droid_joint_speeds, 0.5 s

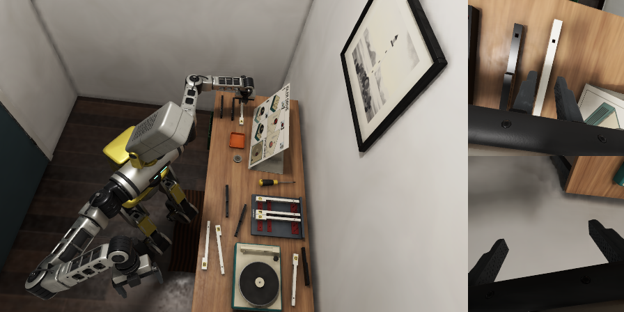R joints 112 78 -71 126 -86 111 -101, 357 -343 315, 40 -15 -91, 53 85 9, 110. L joints 99 128 -101 82 -109 82 81, 44 732 64, -15 21 -97, 82 57 0, 25. Torso joints 388. Base. Camera 581 -343 1404, -23 47 -85, 80 59 11

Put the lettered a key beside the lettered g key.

[0.00, 0.00, 0.00, 0.00, 0.00, 0.00, 0.00, 0.00, 0.05, -0.03, -0.23, -0.05, 0.00, -0.18, 0.06, 0.77, 0.000, 0.000, 0.000, 0.000]
